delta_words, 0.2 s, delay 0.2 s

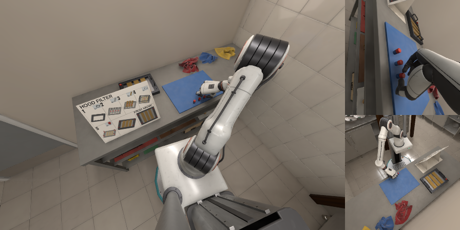R 267 762 619, 7 94 33, -97 0 22, 13, tips 24 42 155, 24 91 157, 9 62 105, -14 57 93, -30 56 84. Base. Camera 1640, 0 87 50, 100 0 0

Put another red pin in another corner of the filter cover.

R down 2 away 1 close 8t500505500i501493500m500500500r500500500l500500500 B500500500
